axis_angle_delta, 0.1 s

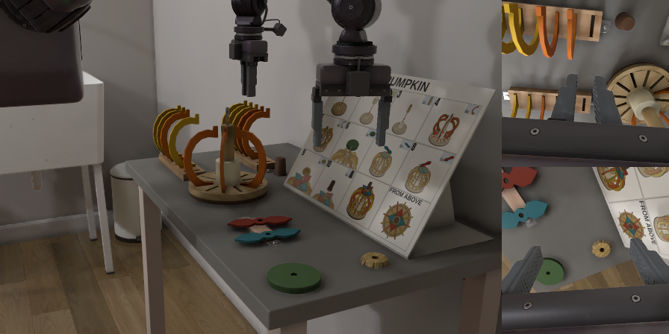R 515 -318 942, 0 0 -100, 93 -38 -1, 95. L 557 153 957, -1 -1 -100, -1 -100 1, 17. Base. Camera -16 -1044 1146, 42 87 -28, 90 -43 0

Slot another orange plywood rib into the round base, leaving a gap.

right position: 0.0 0.0 0.0
left position: 2.7 2.2 -0.9; rotation: 0.54 -0.83 0.13 0.3
base: 0.0 0.0 0.0
